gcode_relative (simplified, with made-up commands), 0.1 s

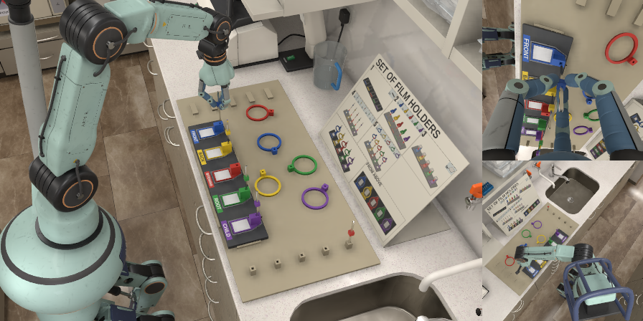R 398 204 130, 2 -1 -100, 96 -27 3, 10, tips 0 -14 146, 11 6 146, -11 6 146. Base. Camera 145 -868 1086, 19 65 -74, 96 -29 -1

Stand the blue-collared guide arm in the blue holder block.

G91 G1 X-0.3 Y0.7 Z0.0 A0.0 B0.0 C0.0 S0.0
